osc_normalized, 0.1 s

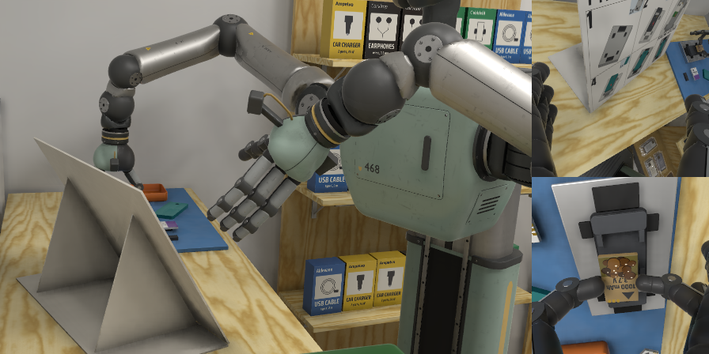R 370 -614 59, 3 -4 -100, 91 -41 5, 27, tips 0 -24 129, 23 82 143, 0 21 130, -23 80 144. L 524 27 269, 26 -74 -63, -67 -60 43, 126, tips 0 76 145, 23 -74 147, 0 -74 147, -23 -74 147. Base. Camera 1087 706 493, -65 -72 -23, -75 66 5

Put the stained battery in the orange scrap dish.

[-0.072, -0.082, 0.015, -0.094, -0.058, -0.038, 0.80, 0.000, 0.000, 0.000, 0.000, 0.000, 0.000, 0.000, 0.000, 0.000, 0.000, 0.000, 0.000, 0.000, 0.000, 0.000, 0.000, 0.000, 0.000, -1.00, 0.000, 0.000, 0.000, 0.000, 0.000, 0.000, 0.000, 0.000, 0.000, 0.000, 0.000, 0.000, 0.000, 0.000, 0.000]
